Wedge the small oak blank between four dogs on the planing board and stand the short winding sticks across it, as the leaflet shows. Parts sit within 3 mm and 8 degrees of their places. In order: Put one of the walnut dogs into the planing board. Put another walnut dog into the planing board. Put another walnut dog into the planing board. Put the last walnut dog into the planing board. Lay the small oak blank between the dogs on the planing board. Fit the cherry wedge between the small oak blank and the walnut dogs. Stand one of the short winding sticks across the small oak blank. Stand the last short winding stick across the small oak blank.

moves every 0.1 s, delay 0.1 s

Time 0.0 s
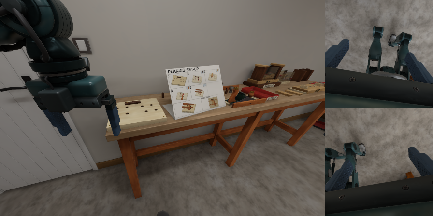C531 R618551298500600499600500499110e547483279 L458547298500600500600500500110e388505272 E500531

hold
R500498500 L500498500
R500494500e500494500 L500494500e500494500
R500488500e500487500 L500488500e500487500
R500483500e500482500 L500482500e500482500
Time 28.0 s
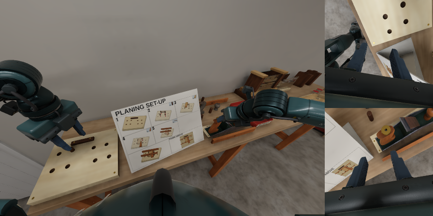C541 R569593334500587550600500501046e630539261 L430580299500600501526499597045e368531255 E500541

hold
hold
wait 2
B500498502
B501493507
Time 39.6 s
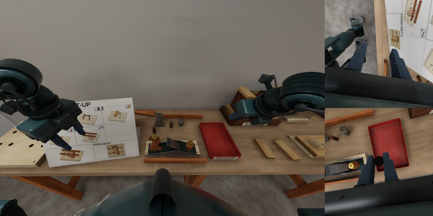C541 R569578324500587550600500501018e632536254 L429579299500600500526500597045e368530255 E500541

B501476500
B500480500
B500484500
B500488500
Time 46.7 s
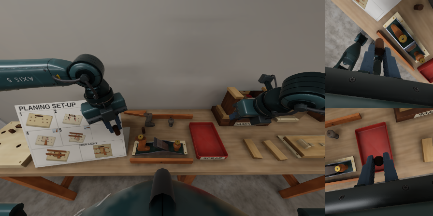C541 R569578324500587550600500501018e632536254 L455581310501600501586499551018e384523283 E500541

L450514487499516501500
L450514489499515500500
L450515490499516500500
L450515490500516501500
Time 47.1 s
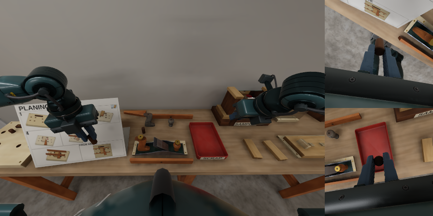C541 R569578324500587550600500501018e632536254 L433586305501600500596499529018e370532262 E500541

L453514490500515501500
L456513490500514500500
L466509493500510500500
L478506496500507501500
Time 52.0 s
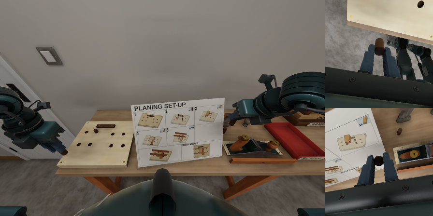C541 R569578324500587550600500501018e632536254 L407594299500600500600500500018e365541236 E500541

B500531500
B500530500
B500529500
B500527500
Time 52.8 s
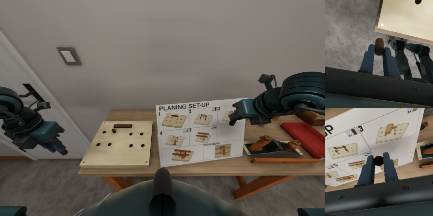C541 R569578324500587550600500501018e632536254 L407594299500600500600500500018e365541236 E500541

B500518500
B500516500
B500514500
B500513500
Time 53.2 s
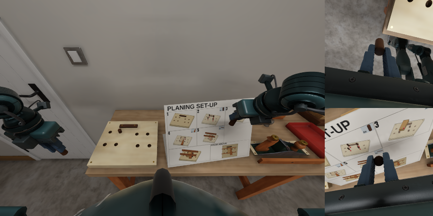C541 R569578324500587550600500501018e632536254 L407594299500600500600500500018e365541236 E500541

B500510500
B500508500
B500506500
B500504500
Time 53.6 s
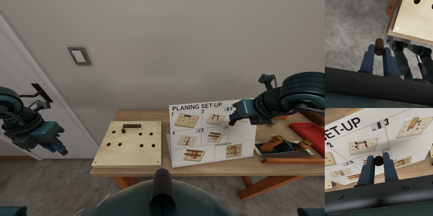C541 R569578324500587550600500501018e632536254 L407594299500600500600500500018e365541236 E500541

hold
hold
hold
R489492501
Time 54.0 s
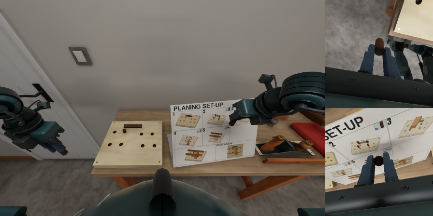C541 R569578324500587550600500501018e632536254 L407594299500600500600500500018e365541236 E500541

R476482501
R465474502
R458470503
R454469504
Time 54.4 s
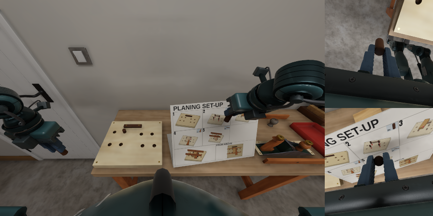C541 R560571324500587550600500501018e628532264 L407594299500600500600500500018e365541236 E500541

R453471504e466471543
R451475505e461471540
R449479507e459474537
R447484510
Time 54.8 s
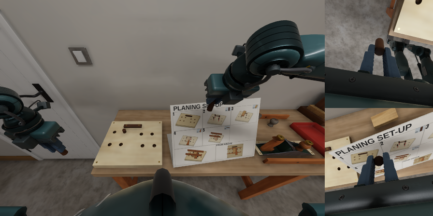C541 R540559326501587550600499500018e613520284 L407594299500600500600500500018e365541236 E500541

R447488511500500501500
R447494512
R447498513
R446501514
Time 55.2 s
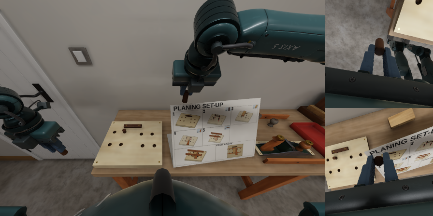C541 R517554331500587549600500500018e592512298 L407594299500600500600500500018e365541236 E500541

R447504515
R448510515
R450515515
R453524514
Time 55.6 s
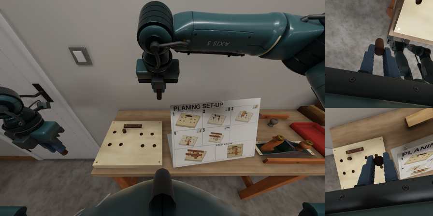C541 R493556337500587549600500500018e569511305 L407594299500600500600500500018e365541236 E500541

R459533512
R466542510
R473548509
R482551507
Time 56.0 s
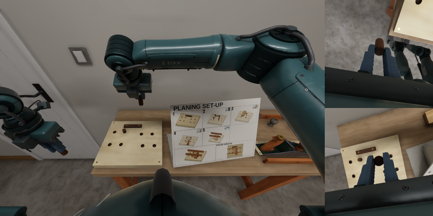C541 R475569341500587550600500500018e550518308 L407594299500600500600500500018e365541236 E500541

R488554505
R493556503
R496556501
R499554501
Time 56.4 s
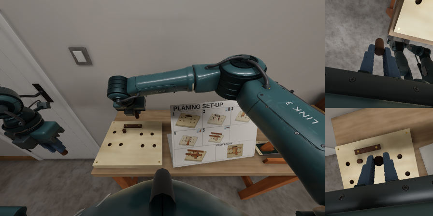C541 R468593343500587550600500500018e542531310 L407594299500600500600500500018e365541236 E500541

R500552500
R500542500
R500530500
R500516500
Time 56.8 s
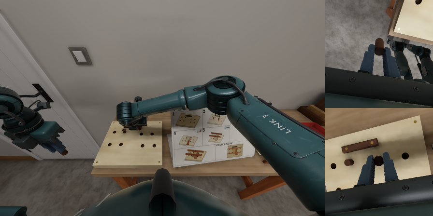C541 R468614344500587550600500500018e540542310 L407594299500600500600500500018e365541236 E500541

hold
R501500500
hold
hold
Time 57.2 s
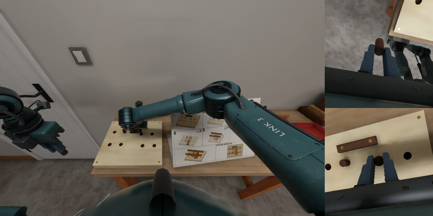C541 R468618344499587550600500501018e539545310 L407594299500600500600500500018e365541236 E500541

hold
R502507499501500499500
R503513498502500499500
R502510498
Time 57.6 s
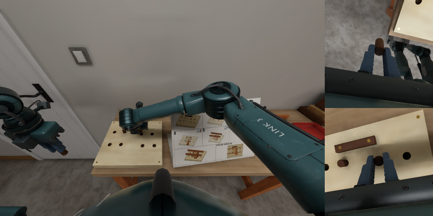C541 R469620343500586551600500501018e539545310 L407594299500600500600500500018e365541236 E500541

hold
R500500500
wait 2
R500502500
R500505500
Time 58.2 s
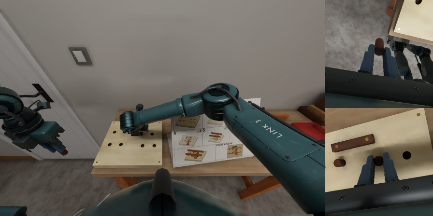C541 R469622343500586551600500501018e539547310 L407594299500600500600500500018e365541236 E500541

R500506500
R499506500
R499506500
R500506500
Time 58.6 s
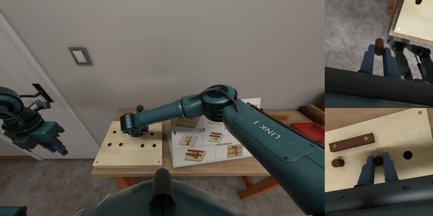C541 R469624343500586551600500501018e538548309 L407594299500600500600500500018e365541236 E500541

R500505500
R500506500
R500506500
R500506500
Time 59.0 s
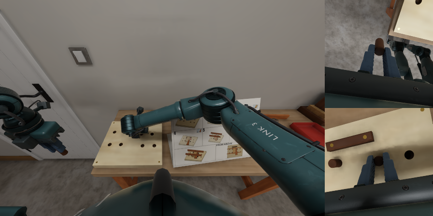C541 R469627343500586551600500501018e538549309 L407594299500600500600500500018e365541236 E500541

R500505500
R500504500
hold
hold
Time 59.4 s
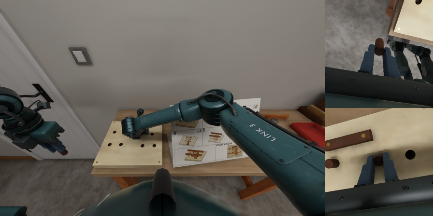C541 R469629343500586551600500501018e537551309 L407594299500600500600500500018e365541236 E500541

hold
R500500500500500500518
hold
hold
hold
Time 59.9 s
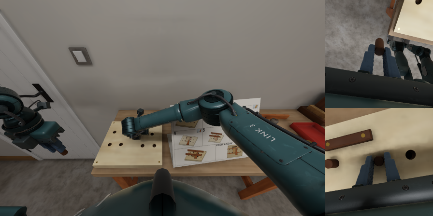C541 R469629343500586551600500501027e537551309 L407594299500600500600500500018e365541236 E500541

hold
hold
R501495498 L505502502
R502483496 L516508506
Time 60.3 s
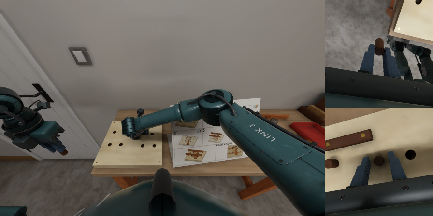C541 R469629343500586551600500501036e537551309 L407594299500600500600500501018e365541236 E500541

R505471493 L526513511
R510463486 L534516517
R514458480 L538518522
R515457478 L539518526
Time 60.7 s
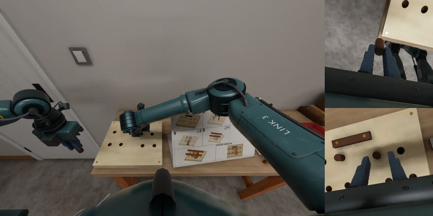C541 R472615338500586552600500501036e542543310 L419600305500600500600500500018e366539248 E500541

R517459476498501499510 L538518528
R521463473495501499500 L536517530e524497550
R525468469492500500500 L534518530
R529474466489500500500 L532521529501500500500
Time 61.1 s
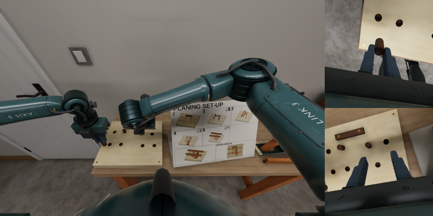C541 R480598327500588548600499500046e551531311 L436608317500600499600500500018e374538272 E500541

R534480467488500500500 L526525522
R540486471489500500500 L515526513
R546492478491500499500 L506520506
R549498485492501499500 L501510501
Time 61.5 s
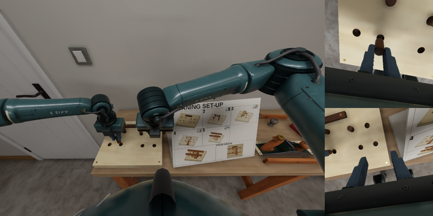C541 R496590314500594533600500501046e567526310 L445619325500600499600500500018e384541286 E500541

R551502492494501500500 L499502500
R552505497495500500500
R552506500496500500500
R552507502497500499500
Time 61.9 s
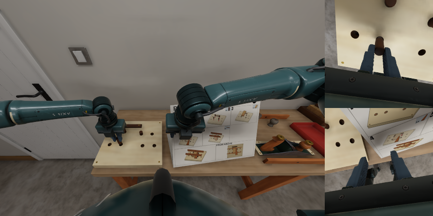C541 R519591311500597525600500500046e590527303 L445620326500600500600500500018e385542286 E500541

R551508502497500499500 L500500500
R551509501496500500500e544507461
R551511500495500500500
R550513499493500499500
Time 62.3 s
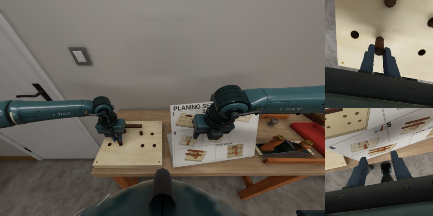C541 R541594312500598520600500501046e612531288 L445620326500600500600500500018e385542286 E500541

R548516497491501499500
R547518496490501499500
R542517495490500500500
R533513496492500500500
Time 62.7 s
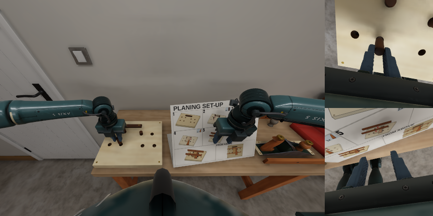C541 R562601310500600506600500500046e625536270 L445620326500600500600500500018e385542286 E500541

R521508498495500499500
R509504499 L500500500
hold
hold
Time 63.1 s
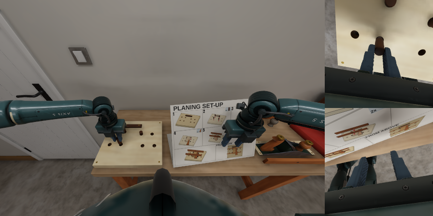C541 R570604309501600500600499500046e629538264 L445620325500600500600500500018e385542286 E500541

hold
L500502500
L500505500
L501506500
L501505500
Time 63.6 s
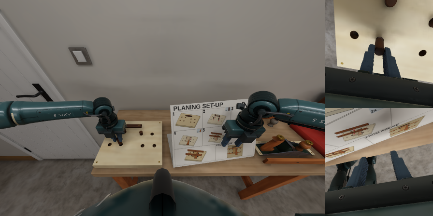C541 R569604309501600500600499500046e629538264 L445622325500600500600500500018e385543286 E500541

L500505499
L500506499
L500506500
L500506500
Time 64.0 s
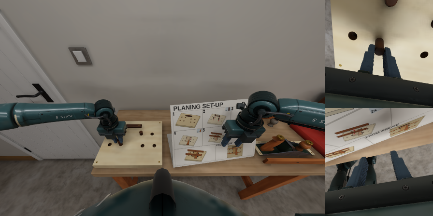C541 R569604309501600500600499500046e629538264 L445624325500600500600500500018e385544287 E500541

L500506500
L500505500
L500505500
L500506500
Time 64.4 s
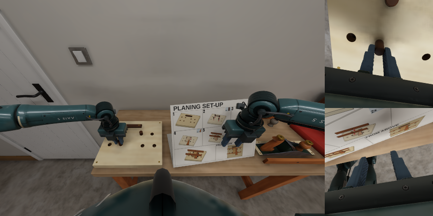C541 R569604309501600500600499500046e628538264 L445626325500600500600500500018e386545287 E500541

L500506500
L500506500
L500506500
L500505500
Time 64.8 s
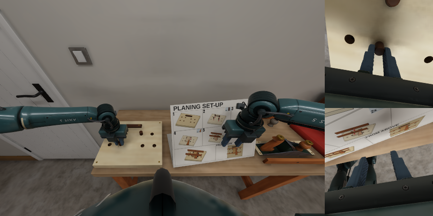C541 R569604309501600500600499500046e628538264 L445629325500600500600500500018e386546287 E500541

L500503500
hold
hold
L500500500
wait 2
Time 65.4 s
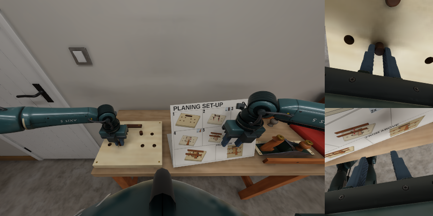C541 R569604309501600500600499500046e628538264 L445630325500600500600500500018e386546288 E500541

hold
L500500501500500500518
hold
L500500500
